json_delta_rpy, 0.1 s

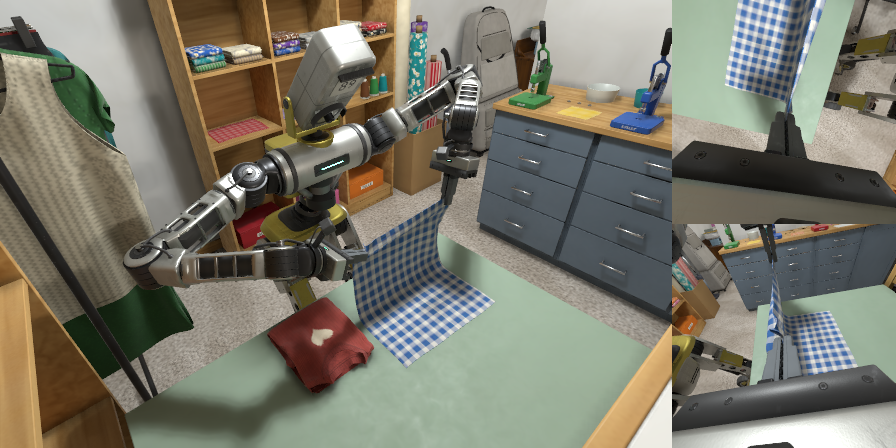R 360 -116 976, 3 91 -41, 100 1 8, 2. L 357 182 998, 7 -24 -97, -100 -1 -7, 2. Base. Camera 871 -527 1523, -68 47 -57, 60 79 -7

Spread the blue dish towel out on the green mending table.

{"right": {"position": {"x": 1.1, "y": 0.4, "z": -1.0}, "rotation": {"roll": 0.1, "pitch": 0.4, "yaw": 0.0}, "grip": 0.00}, "left": {"position": {"x": 2.2, "y": -0.4, "z": -1.3}, "rotation": {"roll": -0.1, "pitch": 0.4, "yaw": 0.0}, "grip": 0.00}}
